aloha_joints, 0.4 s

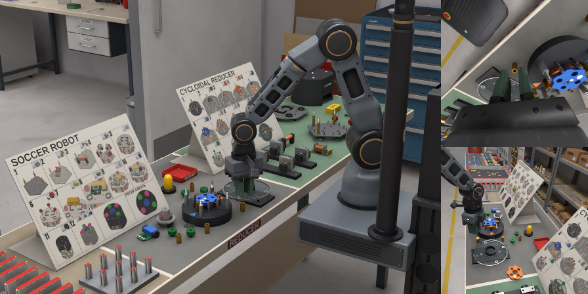R joints -34 13 128 0 39 -113, 346 194 73, 0 0 -100, 53 85 -1, 17. Torso joints 490. Base. Camera -544 1677 899, 51 -78 -37, -84 -54 -2
[-0.598, 0.231, 2.230, -0.003, 0.686, -1.980, 0.19, 0.490, 0.000, 0.000, 0.000]

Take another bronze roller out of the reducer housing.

[-0.576, 0.230, 2.041, 0.002, 0.874, -1.176, 0.19, 0.490, 0.000, 0.000, 0.000]
